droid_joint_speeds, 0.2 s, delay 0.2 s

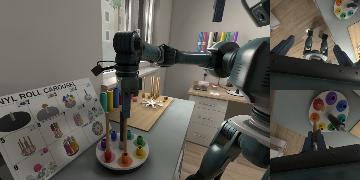R joints 90 5 -78 49 -98 100 -132, 590 -51 228, 0 0 -100, -8 -100 1, 11. L joints 153 21 -121 80 -34 100 -133, 401 114 503, 0 0 -100, 0 -100 0, 110. Torso joints 427. Base. Camera 699 343 426, -31 -91 -29, -95 32 4

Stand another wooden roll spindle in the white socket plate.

[-0.13, 0.02, -0.05, 0.03, -0.05, -0.13, 0.01, 1.00, 0.00, 0.00, 0.00, 0.00, 0.00, 0.00, 0.00, 0.00, 0.000, 0.000, 0.000, 0.00]
